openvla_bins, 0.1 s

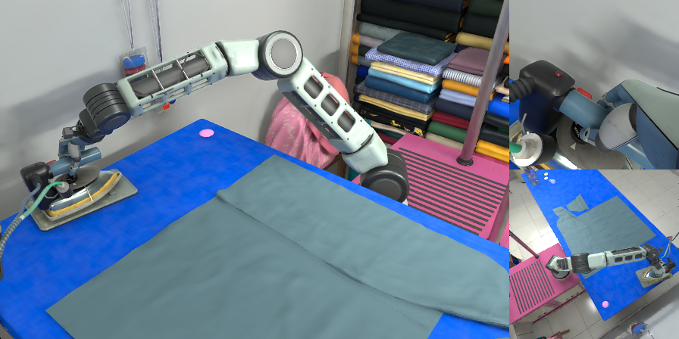R -439 0 1149, -21 91 35, -73 -38 56, 10, tips 13 29 103, 16 56 105, 4 49 104, -10 47 101, -24 52 92. Camera 742, 0 -83 -56

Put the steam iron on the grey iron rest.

128 128 128 128 128 128 0 127 119 132 128 134 130 128 131 129 128 130 129 127 130 128
